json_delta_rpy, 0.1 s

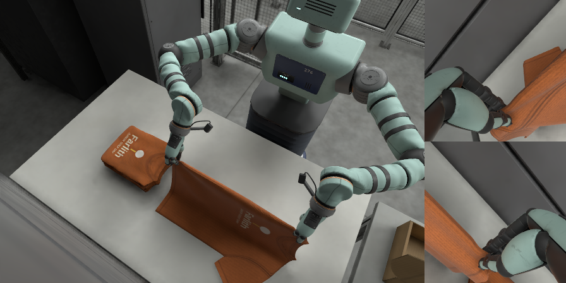R 621 -196 190, 2 0 -100, 100 0 2, 0, tips 12 29 105, 18 41 105, 3 43 106. L 625 236 190, 1 0 -100, -100 0 -1, 0, tips 13 -31 105, 18 -43 106, 4 -42 105. Base. Camera 947 128 1028, -46 -27 -85, -52 85 2

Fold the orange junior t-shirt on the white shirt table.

{"right": {"position": {"x": -4.4, "y": -0.3, "z": -3.9}, "rotation": {"roll": -0.2, "pitch": -0.5, "yaw": 0.0}}, "left": {"position": {"x": -4.5, "y": -0.1, "z": -3.4}, "rotation": {"roll": 0.1, "pitch": -0.7, "yaw": 0.0}}}
